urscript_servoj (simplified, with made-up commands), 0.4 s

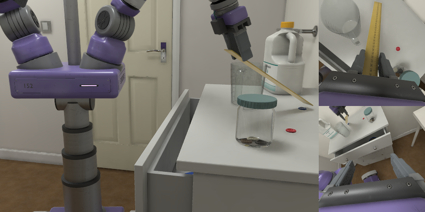R joints -9 20 -3 100 37 60 101, 456 -17 292, 4 77 -63, 92 -28 -28, 94. L joints 46 23 20 90 124 -67 106, 378 549 173, -14 40 -90, 94 33 0, 36. Torso joints 325. Camera 1184 319 246, -97 2 -26, 2 100 0
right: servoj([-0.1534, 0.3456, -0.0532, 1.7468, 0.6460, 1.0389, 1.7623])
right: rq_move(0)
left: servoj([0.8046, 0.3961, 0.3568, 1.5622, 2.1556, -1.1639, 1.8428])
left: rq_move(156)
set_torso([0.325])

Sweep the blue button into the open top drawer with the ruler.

left: servoj([0.7821, 0.4126, 0.3527, 1.5927, 2.1428, -1.1514, 1.8940])
left: rq_move(254)
